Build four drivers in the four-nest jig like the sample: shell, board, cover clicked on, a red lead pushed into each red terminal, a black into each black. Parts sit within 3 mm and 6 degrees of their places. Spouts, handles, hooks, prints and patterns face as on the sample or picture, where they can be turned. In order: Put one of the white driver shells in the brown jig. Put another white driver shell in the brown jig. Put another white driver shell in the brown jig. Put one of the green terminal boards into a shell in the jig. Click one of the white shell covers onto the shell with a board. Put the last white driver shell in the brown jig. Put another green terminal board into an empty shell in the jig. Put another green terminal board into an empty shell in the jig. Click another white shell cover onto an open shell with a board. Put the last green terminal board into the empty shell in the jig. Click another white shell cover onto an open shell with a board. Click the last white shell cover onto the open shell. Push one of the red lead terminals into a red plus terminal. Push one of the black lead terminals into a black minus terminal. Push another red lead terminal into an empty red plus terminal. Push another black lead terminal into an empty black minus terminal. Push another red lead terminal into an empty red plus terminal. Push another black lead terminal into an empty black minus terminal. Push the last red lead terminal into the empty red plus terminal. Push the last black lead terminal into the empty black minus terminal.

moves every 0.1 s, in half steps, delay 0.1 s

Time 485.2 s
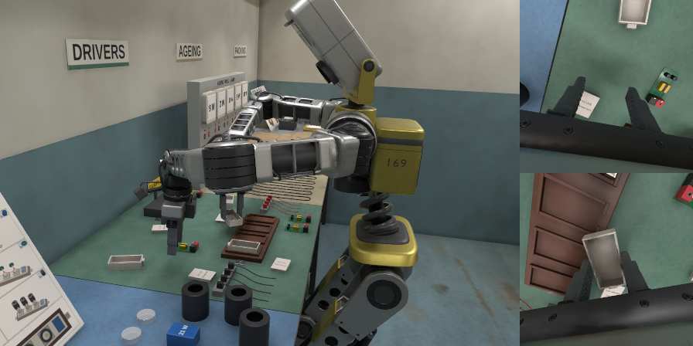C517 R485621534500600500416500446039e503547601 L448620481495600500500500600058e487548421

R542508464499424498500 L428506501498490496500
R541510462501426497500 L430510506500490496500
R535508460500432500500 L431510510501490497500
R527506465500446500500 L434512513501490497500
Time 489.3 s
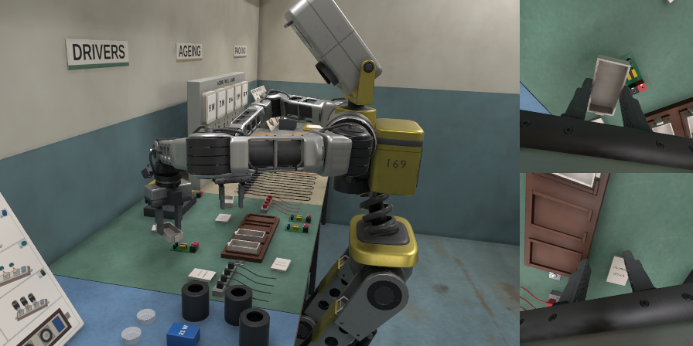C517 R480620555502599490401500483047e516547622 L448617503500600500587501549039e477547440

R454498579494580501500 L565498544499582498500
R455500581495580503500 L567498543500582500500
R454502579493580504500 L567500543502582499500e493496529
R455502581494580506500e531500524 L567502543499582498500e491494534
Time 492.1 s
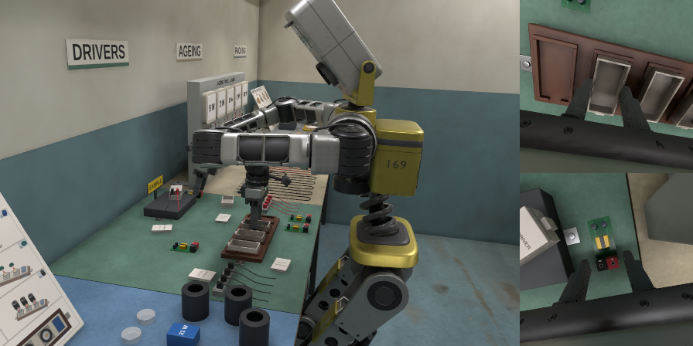C517 R447630613473596506522500598047e527554631 L501628539500600500479500402039e475554475

hold
hold
R500500500500500500478 L500500500500500500519
hold
hold
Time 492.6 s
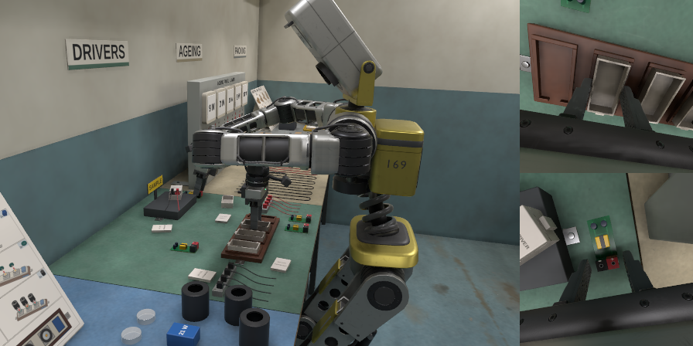C517 R447630613473596506522500598030e527554631 L501629539500600500479500402058e475554475

hold
R500498500 L500498500
R500488500500500500493 L500488500
R500474500500500500504 L497476499e499478498
R500458500 L486474499500498500500
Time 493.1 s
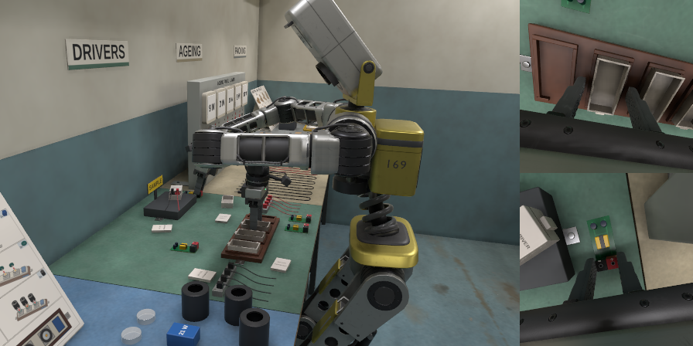C517 R447629613473596506522500598030e527552631 L501627539500600500479500402058e475552475

R502446499 L468476499500494500500
R508438489 L438480499500490500500
R517434477 L411482500500488500500
R535440456 L399486498500488500500
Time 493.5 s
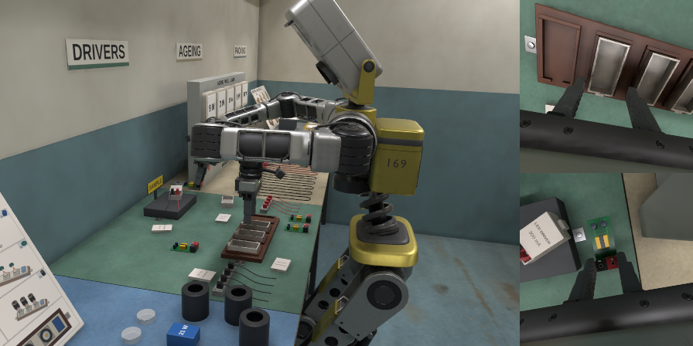C517 R448617612473596506521500598030e530547633 L492622539500600500484500401058e474550471

R552452436e519468510 L397488499500486500500
R558468427 L397492499500486500500
R559484425 L397496499501486502500
R559492425 L397500499501486502500e500502509
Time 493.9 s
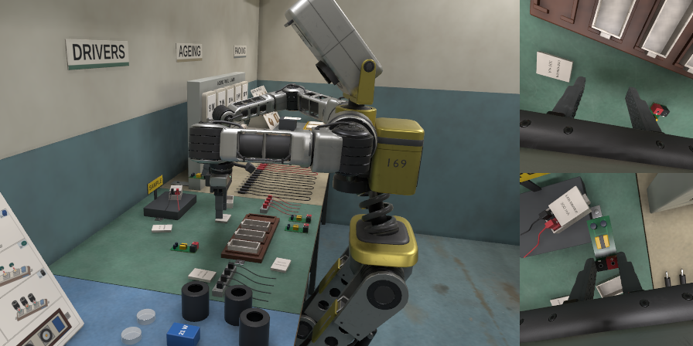C517 R459608598472596506521500598030e533542635 L469620539500600500494500400058e474550469

R557492426 L398504501500486500500e502504520
R557494426e489490492 L398512501500486500500e501514531
R559498425e485486490 L398522501501486502500
R559498425 L404526500501488502500
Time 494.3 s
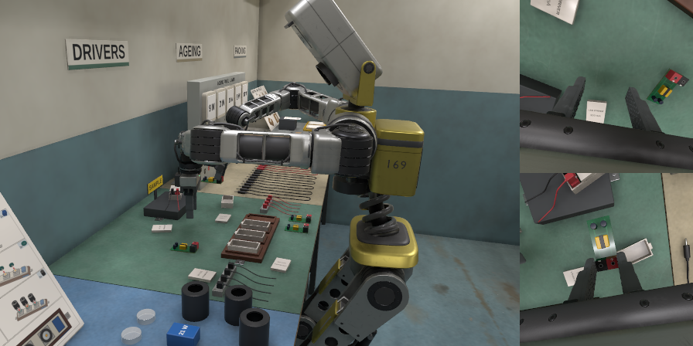C517 R472606582473596506522500598030e531540633 L447621539501600500504500400058e475553475

R560502426 L415528498501488502500
R557502426 L436520500499492503500
R557506426 L462516500499496503500
R559512425 L483508502
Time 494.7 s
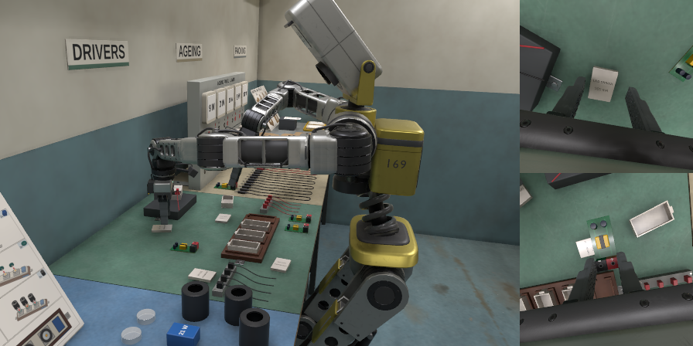C517 R484607566473596506521500598030e524539628 L431626538501600500512500401058e477558485

R559522425 L494502501501498502500
R557536426
R558544427e439526430 L500500500
R554540432e445528428
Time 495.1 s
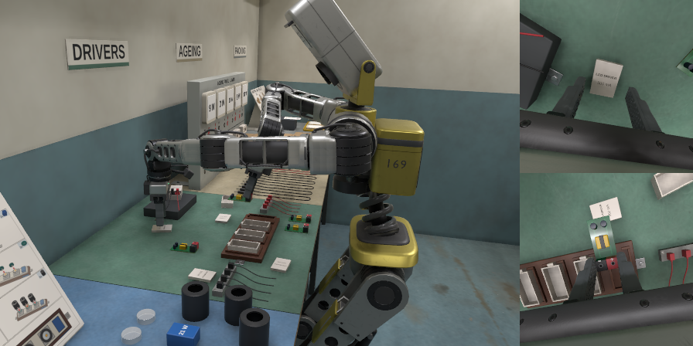C517 R497612550473596506521499598030e511543615 L430627538500600500513500401058e478559485

R549532439e454528427
R535522456e468518445
R521514472e482512462
R509506488
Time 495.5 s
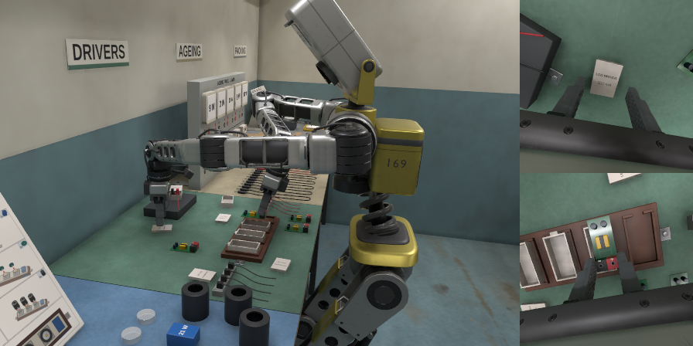C517 R506618539473596506521500598030e504547603 L430627538500600500513500401058e478558486

R503502496
hold
R500500500
L500502500
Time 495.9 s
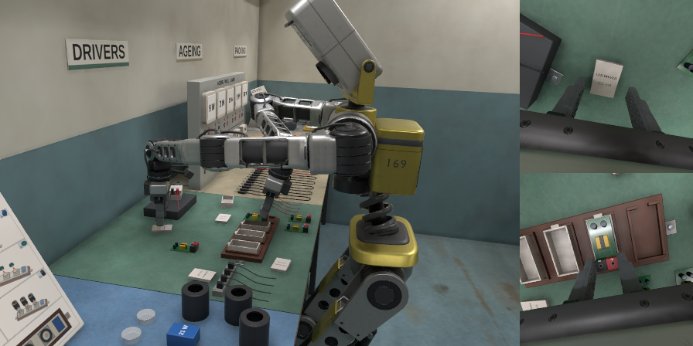C517 R507619538473596506521500598030e504548602 L430627538500600500513500401058e478559485

R500506500 L501508502
R500510500 L502516504
R502510499 L502526504
R502508499 L500530500
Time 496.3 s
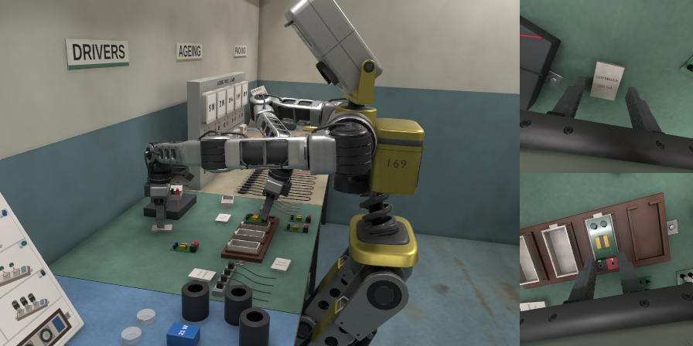C517 R507621538473596506522500598030e504549602 L430630539500600500513500401058e478560487

R500510500 L500524500
R500514500 L498514501500502500500
R500518500 L500506500
R500516500
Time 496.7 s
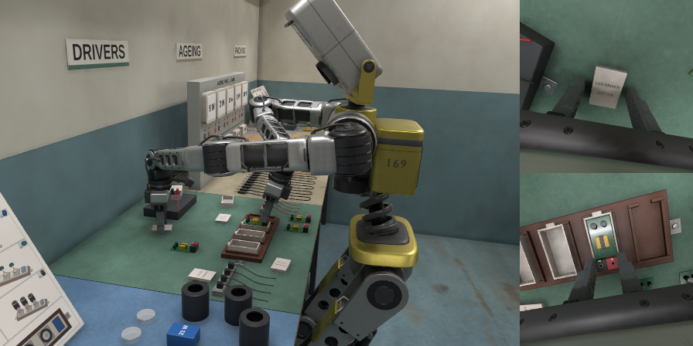C517 R507624538473596506522500598030e503551601 L430634539500600500512500401058e479563488

R500512500
R500508500
hold
hold
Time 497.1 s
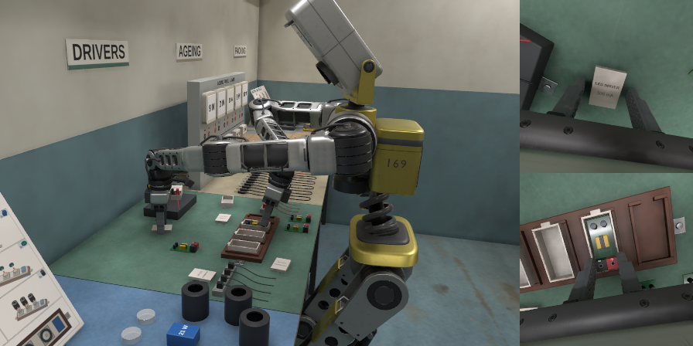C517 R507625538473596506521500598030e503552601 L430634539500600500512500401058e479563488

R500500500
hold
R500500500500500500517 L500500500500500500471
hold
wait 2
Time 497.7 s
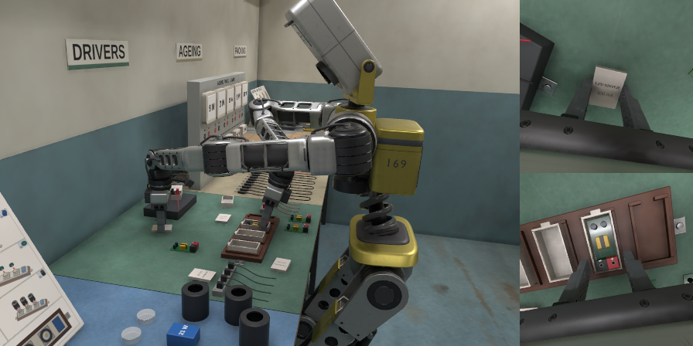C517 R507625538473596506522500598047e503552601 L430634539500600500512500401039e479563488

R500498500 L500498500
R500488500 L500488500
R499478503 L501474502500498500500
R493480513500508500500 L510460501500488500500
R486486528499518498511 L521450500500474500500e484462470
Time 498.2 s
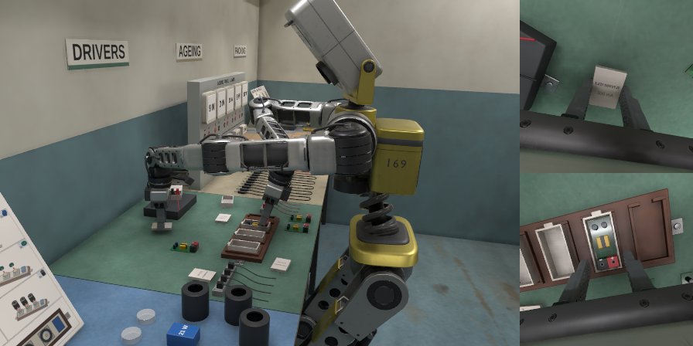C517 R507622538473596506522500598047e504550603 L431630539500600500513500401039e478560486

R472488554498534492500 L540450499500452500500e482456455
R461486576497548490500 L559458500499432498500e486464453
R455488586494554489500 L568472499499422498500e489470458
R456490587493554490500e559488575 L567482502500420500500
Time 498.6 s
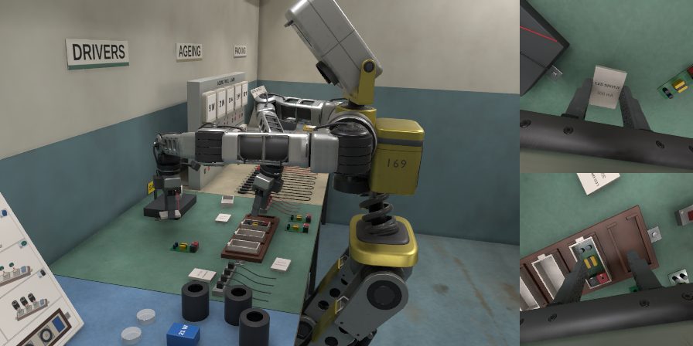C517 R501620551481598511548500588058e513548617 L440620539500600500550500414039e475551476

R455492586493556490500 L569490501502420499500
R455496586493556492500 L568492499501420497500
R455502586492554493500 L568498499501418497500
R453504585490554494500 L567496502500418500500
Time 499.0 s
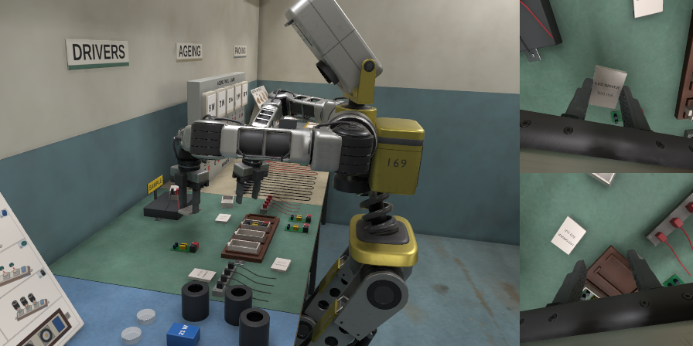C517 R491618569492599511579500561058e525547629 L455618539500600500590500456039e474548471

R455508584490556494500 L567498502500418500500
R454512582491554496500 L566500500499420498500
R456520578490550499500 L566502500499420498500
R460524569491546500500 L566504500500420500500e501490502
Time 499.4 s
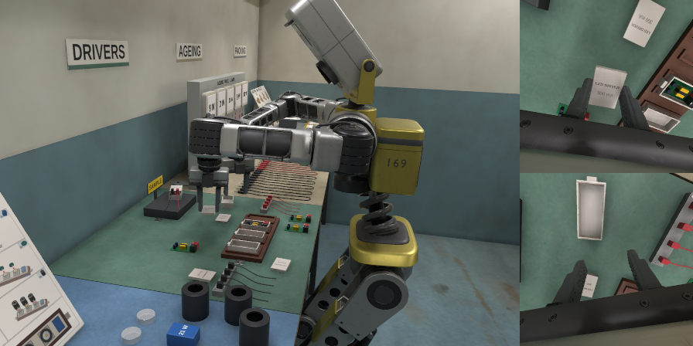C517 R481621587499600504597500525058e532550635 L469618539500600500599500514039e474547469

R470520550493534499500e510508506 L567506502502418499500
R482514530497520499500e500500500 L569508501501418497500
R492506514500508500500 L568510499500420500500
L566512500500420500500
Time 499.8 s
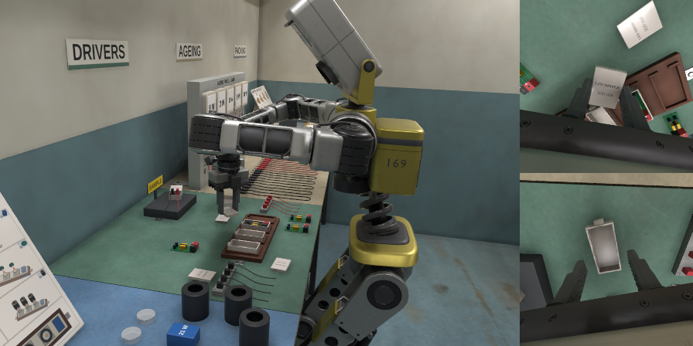C517 R475624597500600500600500503058e533551636 L484619540500600500574500567039e474545471

L562510501500424500500
L556510502501432497500
L541508500500450500500
L525506500500470500500
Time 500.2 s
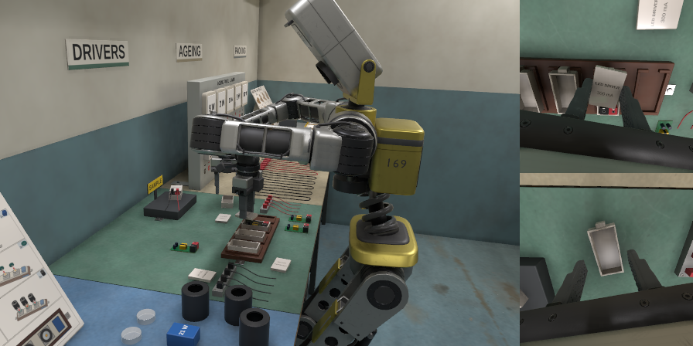C517 R475624597500600500600500503058e533551636 L496621540500600500531500595039e475547474

L512504500500486500500
hold
hold
hold
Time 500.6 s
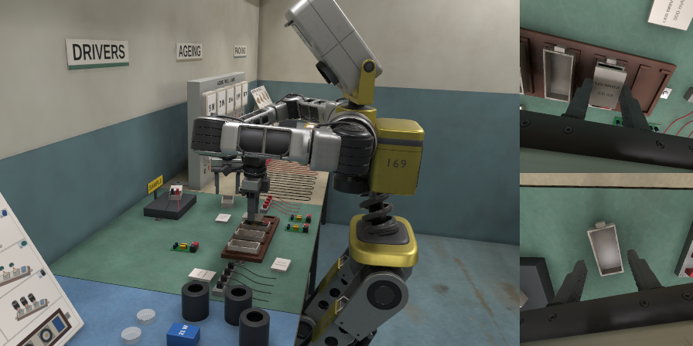C517 R475624597500600500600500503058e533551636 L499622540500600500522500598039e475547475

R501510502 L500506500
R503520501 L500514500
R503530501 L500514500
R500532500 L500510500
R500526500 L500510500
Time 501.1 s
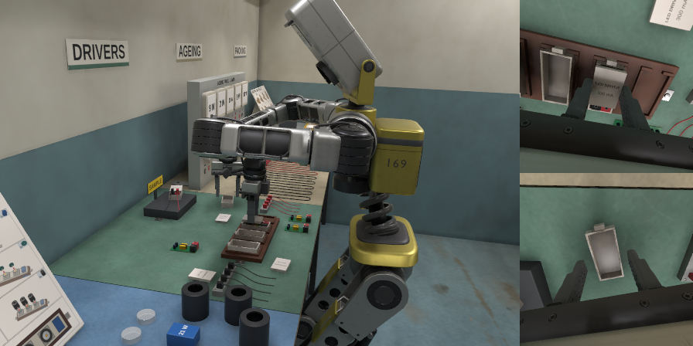C517 R476629597500600500600500503058e533553635 L499624540500600500522500598039e475549475

R500516500 L500512500
L500514500
L500518500
L500524500
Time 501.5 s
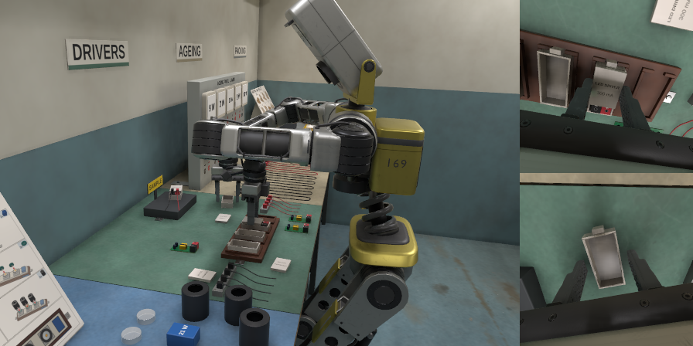C517 R476632597500600500600500503058e533554635 L499626540500600500522500598039e475549475

L500526500
L500526500
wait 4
R497500504
hold
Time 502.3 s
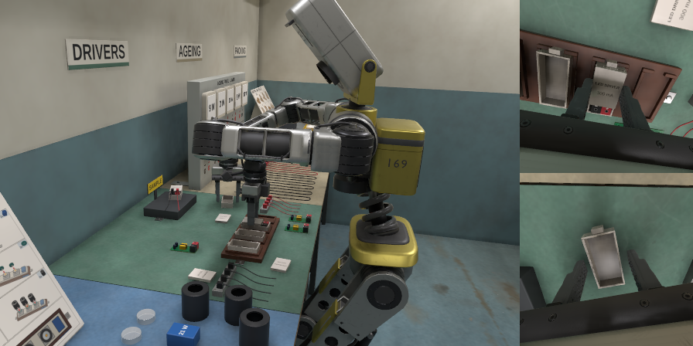C517 R476632597500600500600500503058e533554635 L499626540499600500522500598039e475550476

R496502502
hold
hold
R498500501500502500476 L499516498
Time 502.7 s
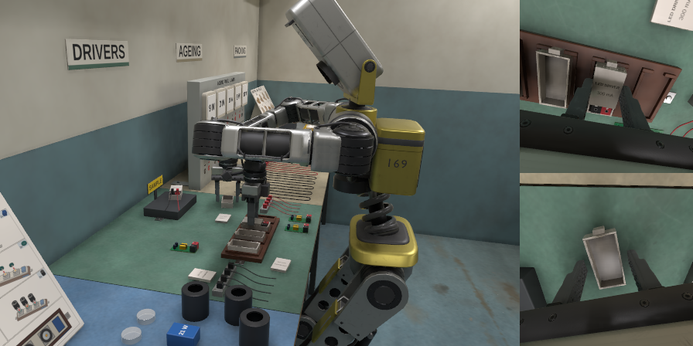C517 R475632597500600500600500503058e533554635 L499626540499600500522500598039e475550476

L499506498e498496501
L499502498
L499502498500500500519
hold
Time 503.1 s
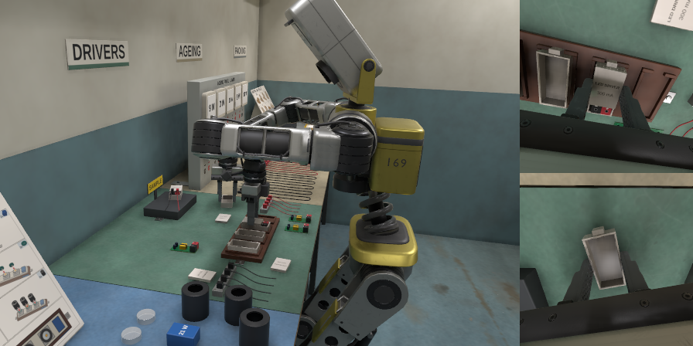C517 R475632598500600500600500502039e533554635 L499626540500600500522500598044e475549476

R500502500500500500493
R500500500500500500504 L500500500
R500498500 L500498500
R500488500 L500486500
R502476499500498500500 L499476498
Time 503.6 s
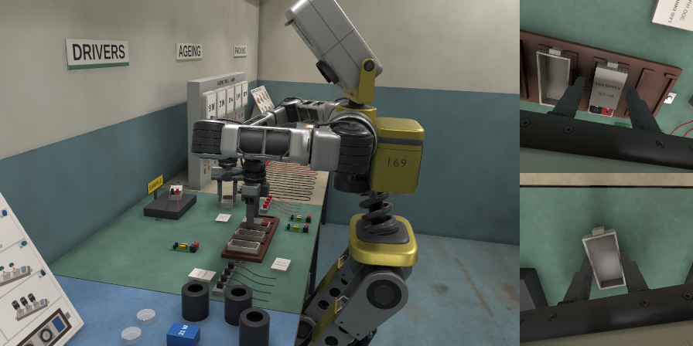C517 R475632597500600500600500502039e533554635 L499626540500600500522500598058e475548475

R509460488500488500500 L488476491
R520454473500474500500 L475482479500498500489
R538462448500452500500 L449484460
R553478426500432500500 L428484443
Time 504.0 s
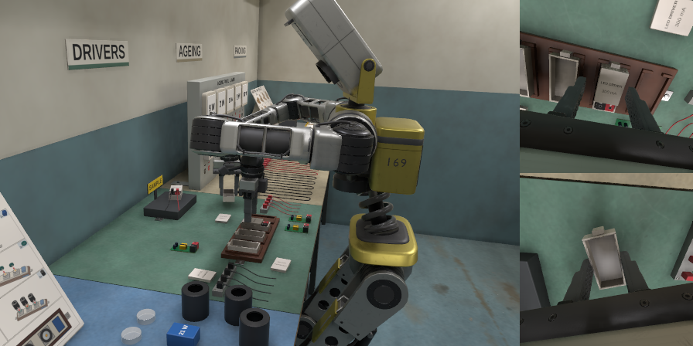C517 R478623594500600500599500516039e534550636 L495621537500600500521500598047e474546468

R561488415500422500500 L418488433
R562494414499420498500 L417494431500498500500
R561502415499420498500e469496480 L415506432e508496432
R562508416499420498500e461496474 L416516434
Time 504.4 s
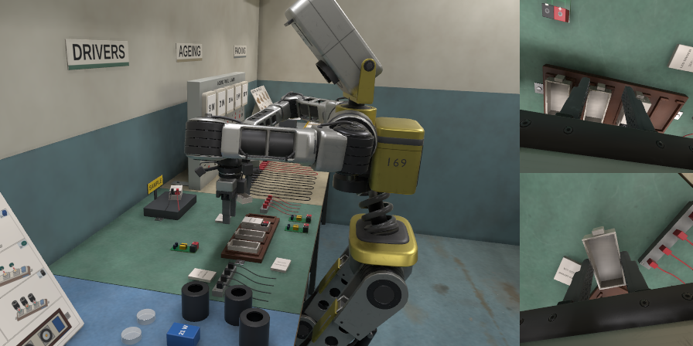C517 R491621576500600500574500567039e530550633 L477619523500600501520499598047e475544451

R557510421500424500500 L424522439500498500500
R550512429500434500500 L432524446
R539512449499452498500 L449522460
R524508469499470498500 L469516476
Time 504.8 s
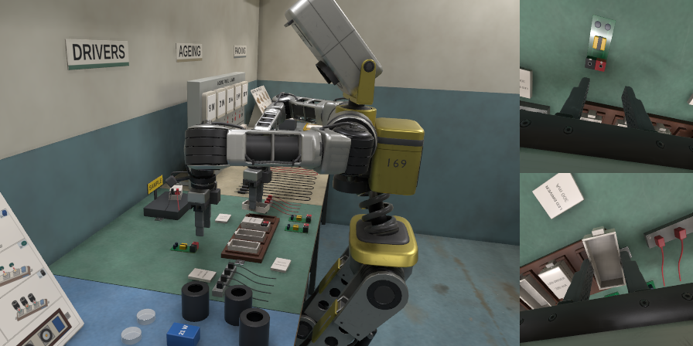C517 R503623560500600500530500595039e521551627 L462623510500600501519499598047e477547442

R510504485 L487508489
R503502496500496500500
R500500500
hold
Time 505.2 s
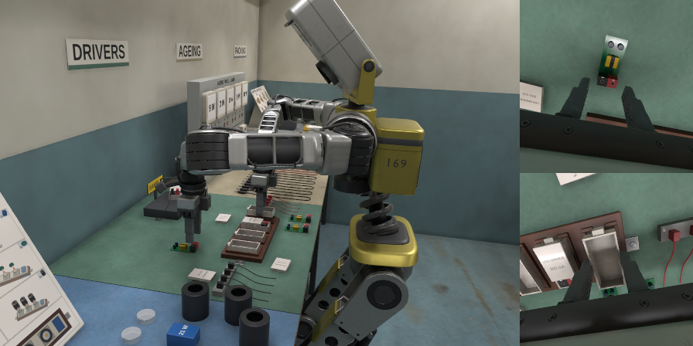C517 R505624557500600500521500598039e520551625 L459625508500600500519500598047e477548441

hold
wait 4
R501506497 L501508502
R501512497501502502500 L501516502
R499514498 L501524502
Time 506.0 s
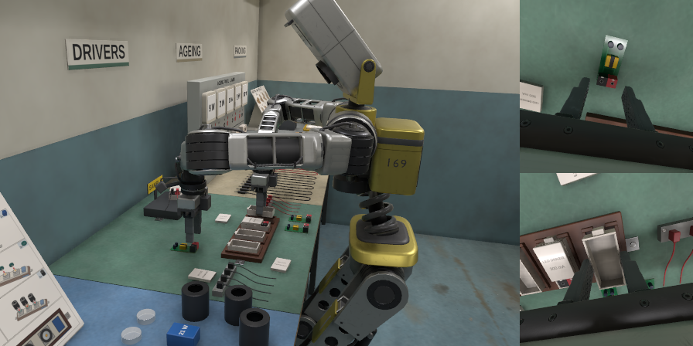C517 R505625557500600500521500598039e520552625 L459626508500600500519500598047e477548442

R500512500 L501526502
R500512500 L503522501
R500512500 L500512500
R500510500 L499506498
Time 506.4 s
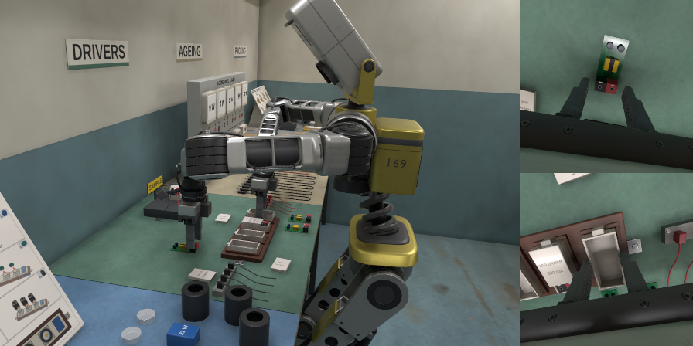C517 R505627556499600501522500598039e519554625 L459630508500600500519500598047e477551443

R500508500
L500500500
R500502500
hold
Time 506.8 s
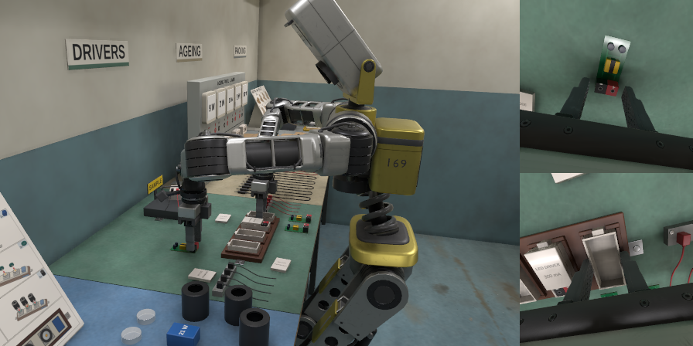C517 R505629556499600500522500598039e519554624 L459631508500600500519500598047e477551442

hold
R500500500500500500519 L500500500500500500478
hold
hold
hold
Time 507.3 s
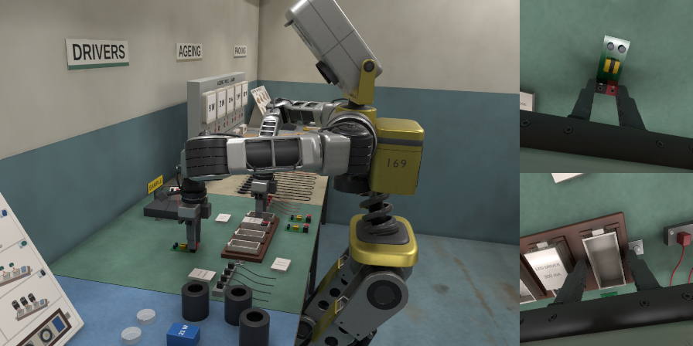C517 R505629556499600500522500598058e519554624 L459631508500600500519500598030e477551442

R500494500 L500494500500500500493
R500482500 L500482500500500500504
R505468497 L506466499
R519456492 L517452498e503468494
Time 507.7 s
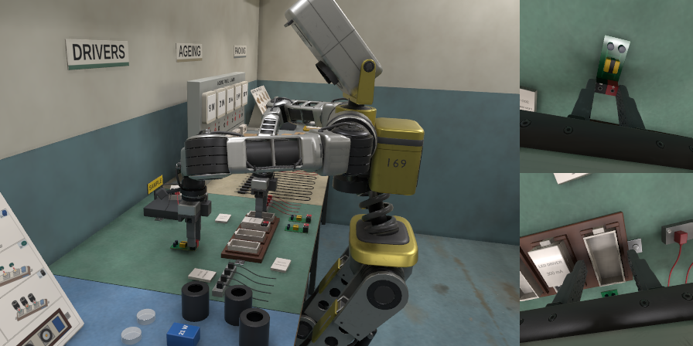C517 R505625556499600500522500598058e520553625 L460627508500600500519500598030e477549442

R537462484500498500489e492478493 L540450494
R556482474e484488488 L565454490
R560498472499500498500e482500483 L582468487499502498500
R544504481e485508481 L586484487
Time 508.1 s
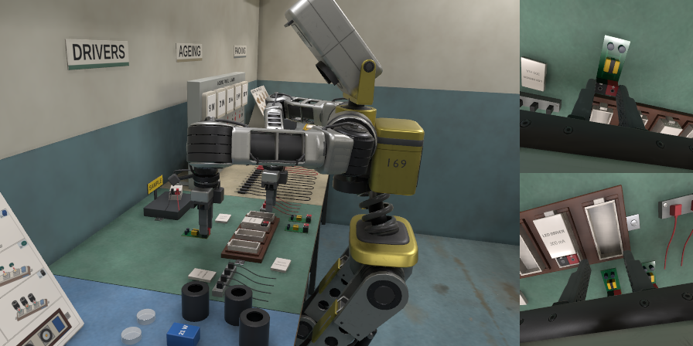C517 R516620552499600500521500598047e517550622 L472618506500600500520500598030e479542437

R524504489 L586496487
L585502488500502500500
L582506487
L577510490500502500500
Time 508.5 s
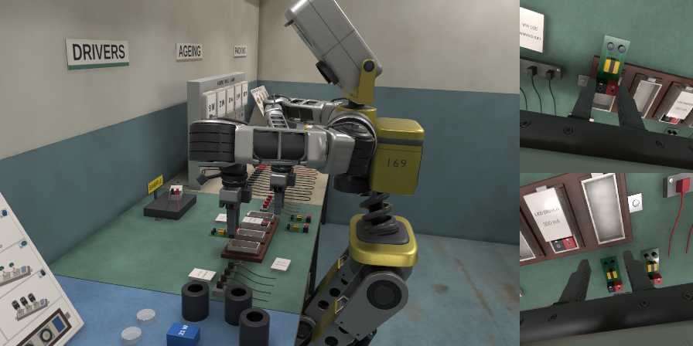C517 R519621550500600500521500598047e516551621 L490618504500600500521500598030e479542435

L561510492
L543508495
L523506497
hold
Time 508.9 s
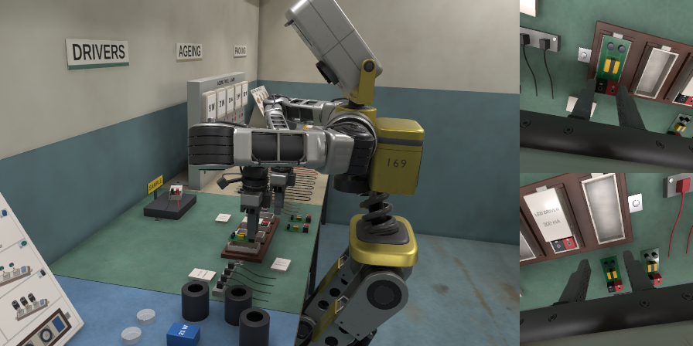C517 R519621550500600500521500598047e516551621 L500619502499600500521500598030e479544437

hold
hold
L500506500
L501512502
L501512502
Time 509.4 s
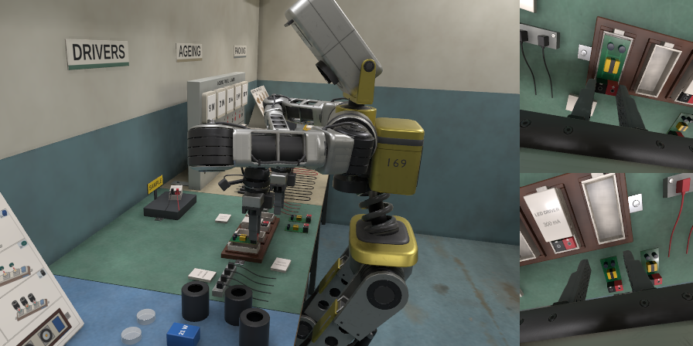C517 R519621550500600500521500598047e516551621 L500621502500600500521500598030e479545437

L500510500
L500512500
L500514500
L500516500
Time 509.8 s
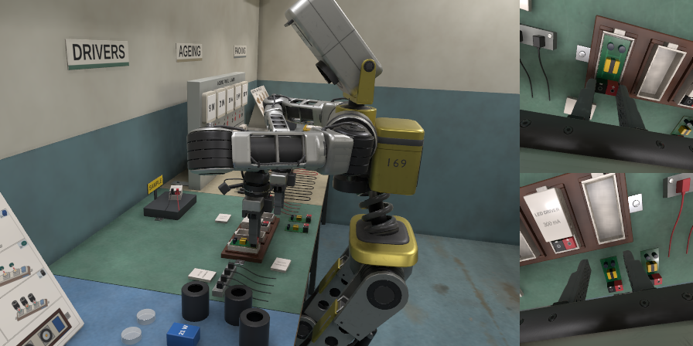C517 R519621550500600500521500598047e516551621 L500623502500600500521500598030e478546437

L500516500
L500512500
L500508500
L500504500
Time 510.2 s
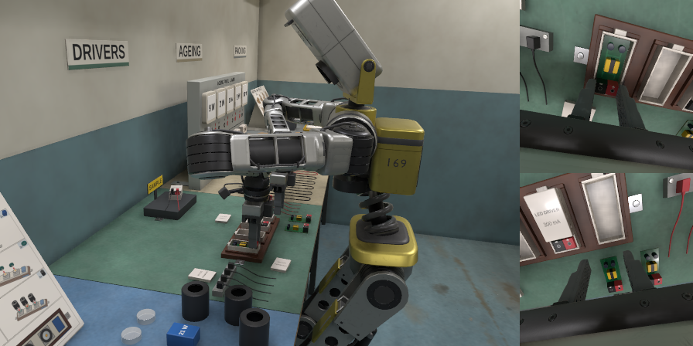C517 R519621550500600500521500598047e516551621 L500626502500600500521500598030e478548438

hold
hold
L500500500500502500517
hold
L500500500500500500500
